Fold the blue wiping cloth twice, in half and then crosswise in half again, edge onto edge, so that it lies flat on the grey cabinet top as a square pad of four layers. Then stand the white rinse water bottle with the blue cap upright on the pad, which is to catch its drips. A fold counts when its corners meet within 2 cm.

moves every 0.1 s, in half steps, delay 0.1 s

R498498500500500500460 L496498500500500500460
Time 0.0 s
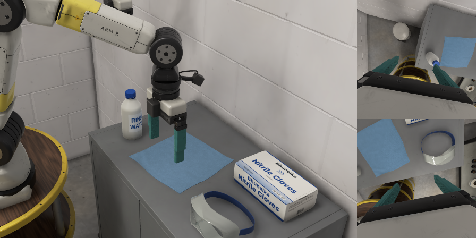C531 R496658477500600500554500416110e411565477 L455634595500600500554500416110e369566575

R500504504500490500460 L501500482500490500460
R501514512500476500460 L506500456500476500460
R507526518500460500500 L514504425500460500500
R511534525500446500500 L520512399500446500460
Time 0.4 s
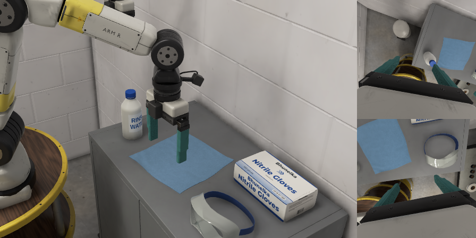C531 R496661479500600500564500423107e412565477 L456634588500600500564500423094e369566574

R511540527500440498460 L522520389500440498460
R509542527500438498460 L520530389500438498460
R509542527500438500469 L518542393498436500465
R511544527500438500500 L518554399498436500500
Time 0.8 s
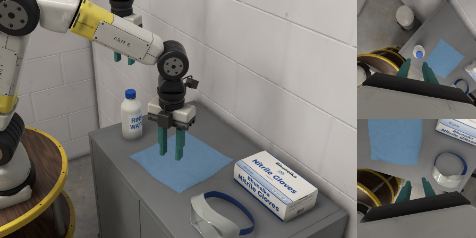C531 R499670485500600500592500461026e417567477 L462640564500600501592500460028e373566567

R509544525500436498500 L517568407500436498500
R507544522500436498500 L515580417500436498500
R507544520500438500500 L512592431498438500500
R507546518500438500500 L509600444498438498500
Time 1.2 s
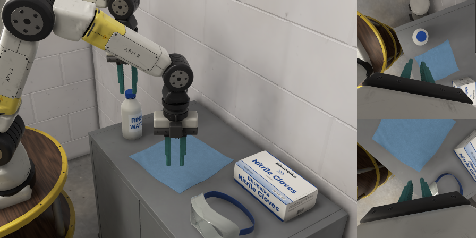C531 R502680490500600500600500509025e424570477 L466657544500600501600500508025e380568559

R505548516500438498500 L506606456500436498500
R501548514500438498500 L504610466500436498500
R501546512500444500500 L501608478498444498500
R502542506500454500500 L501598486498454498500
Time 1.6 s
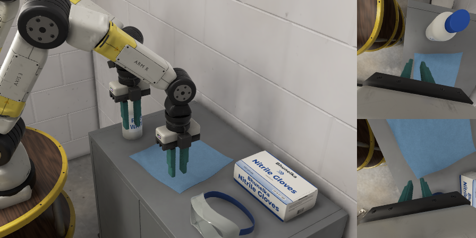C531 R504692494500600500585500553025e431574477 L468681535500600501585500553025e389573550

R500534504502470500500 L498582494500470498500
R496526502 L498564496500488500500
R496516502500498498500 L498538500
L498512502
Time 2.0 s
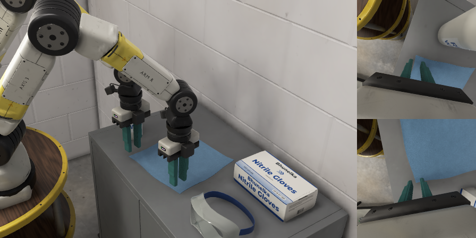C531 R504699494500600500573500568025e436577476 L468699533499600500573500568025e397578545

L496500500500500498500
hold
hold
L498498502
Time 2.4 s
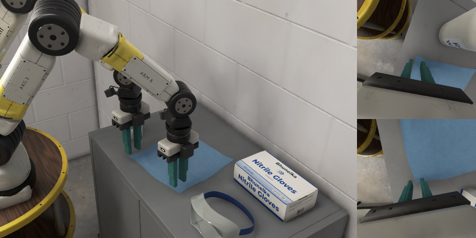C531 R504699494500600500573500568025e436577476 L468699533500600500573500568025e398579545

hold
R496496502 L496496502
hold
L496498502
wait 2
R498514500 L496514502
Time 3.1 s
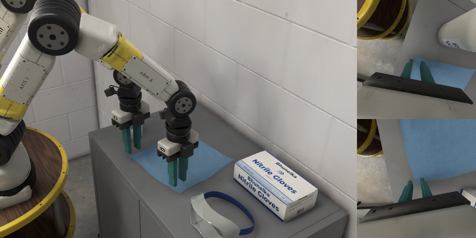C531 R504699494500600500573500568025e436577476 L468699533500600500573500568025e398578545

R496528500 L496530502
R496532502 L498532500
R496526502 L498526500
R496518500 L498520500
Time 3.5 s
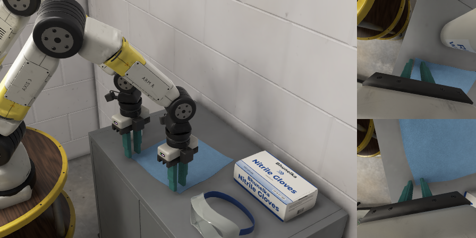C531 R504704495500600500573500568025e439579476 L468704533500600500573500568025e400580545

R498512500500500500492 L498514502500500500491
R500506502 L500506502
R502504504500500500485 L502504504498500500484
R504504506 L504504506
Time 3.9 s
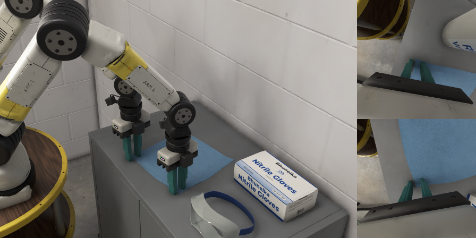C531 R503707495500600500573500568024e440580476 L468707533500600501573499568025e402582544

R504504506500500500476 L504506508500500500475
R502504506 L500506506
R502506506 L502506506
R502506506 L502506508
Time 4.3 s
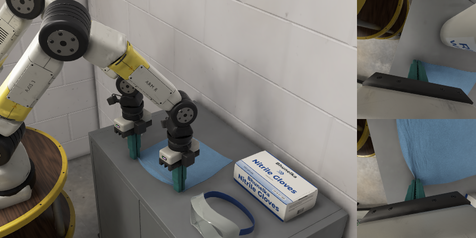C531 R505707496501600500573499568002e441580476 L469707534500600500573499568002e402582545

R502504506 L502506508
hold
hold
hold
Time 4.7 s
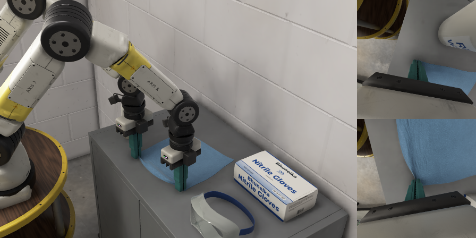C531 R506707497500600500573499568002e442581477 L470707535500600500573500568002e403582545

R500482504 L500484506
R505460510 L505460510
R515440517 L515440517
R523432525 L523434525
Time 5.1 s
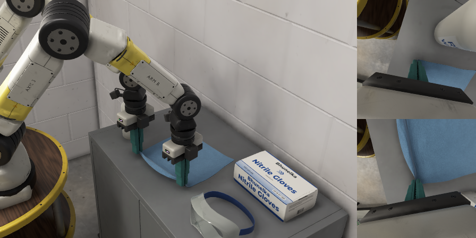C531 R507702498500600500573500568002e440580477 L472701537500600500573500568002e402581546

R532436534 L532440534
R542446542 L540448540
R547460547 L545458547
R551470551 L551470551
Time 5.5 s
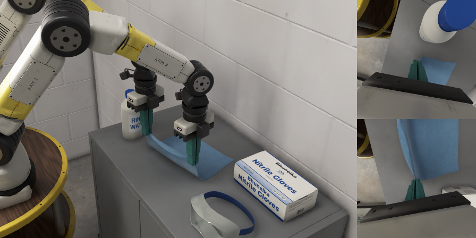C531 R516689506500600501573500568002e440579480 L480689545500600500573500568002e401580550

R553484553 L553486553
R555498555 L553498553
R553512555 L551512551
R549524551 L549524549
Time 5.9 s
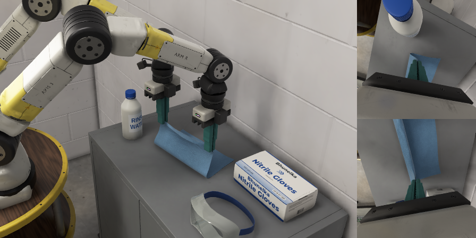C531 R529687518500600500573500568002e450586486 L493687556500600500573500568002e408586554

R546538545 L546538547
R540548540 L540546540
R530552532 L530550530
R521550523 L521550521
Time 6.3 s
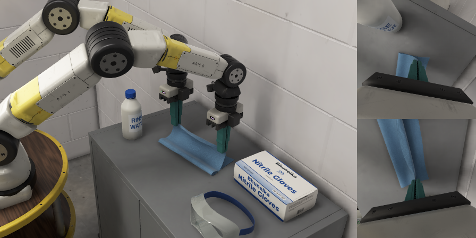C531 R539696528500600500573500568002e461598493 L503696566500600500573500568002e418597559

R513544515 L511544515
R506534508500500500526 L506534508500500500526
R500516504 L500516502
R498500502
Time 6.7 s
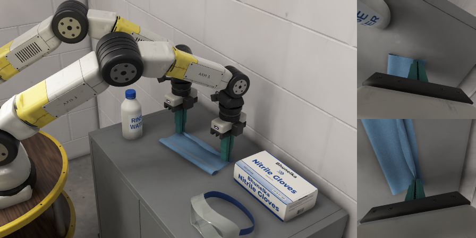C531 R542705530499600500573500568002e466605496 L506705568499600500573500568002e423604560

hold
L498496502
hold
hold
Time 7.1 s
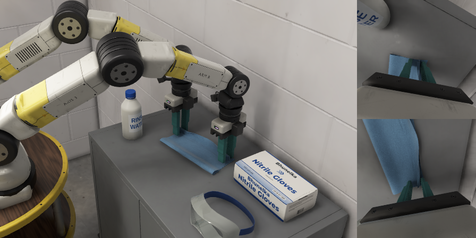C531 R542705531500600500573500568028e466606497 L506705569500600500573500568028e424605560

L496498500
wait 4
L496498500
hold
L496498500
hold
hold
hold
R494486502 L494472498
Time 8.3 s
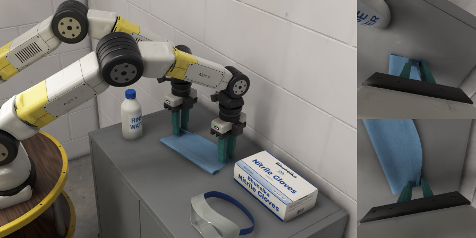C531 R542705530500600500573500568028e466606496 L506705568500600500573500568028e423604560

R490474501 L488442495500504498500
R486470505 L482414491504520498500
R481472509 L476398491508540496500e464452500
R477474513498510500500 L472390490512560497500e452444501
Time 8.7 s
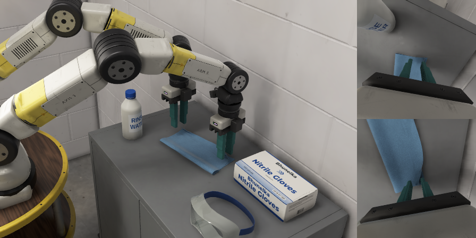C531 R540701531500600500573500568028e464603496 L504694567501600501578499563028e419598559

R471474516498524498500 L466392492516572495540
R465474522500536498500 L459396490516576495540
R458476528500542498500 L451398487516576495540
R454478534500548498500 L441406489518576495540
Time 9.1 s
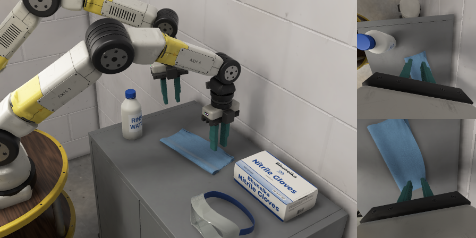C531 R535696535501600500584500555028e459597498 L497670565508599510598491515028e405583559

R448480539500554498500 L429416488518578497540
R443484545500560498500 L416434489516578497540
R439488549500564498500 L404454493516576497540
R437492549500566498500 L396484496516576495540
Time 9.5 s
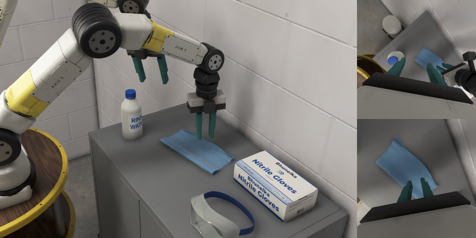C531 R524692543502600499599498517028e451589503 L482652562520597515589489456068e382569562

R435496548500566498500 L396512498516576495540
R437502551500566498500 L408534503516570497525
R439506549500564498500 L422544506514562499500
R445512545500560498500 L442542507510550499500
